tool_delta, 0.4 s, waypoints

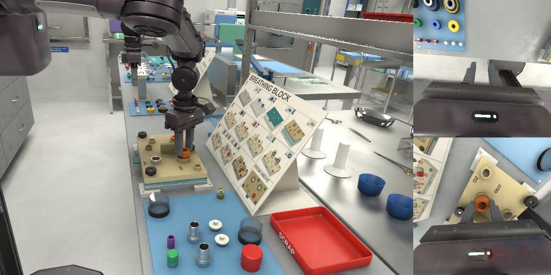R -44 384 783, 0 100 0, -60 0 -80, 32. L -271 300 1197, 0 100 0, 28 0 -96, 27. Base. Camera 1321, 2 40 92, 100 -6 0

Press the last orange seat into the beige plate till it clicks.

R499500489500500455468 L500500500 B500500500
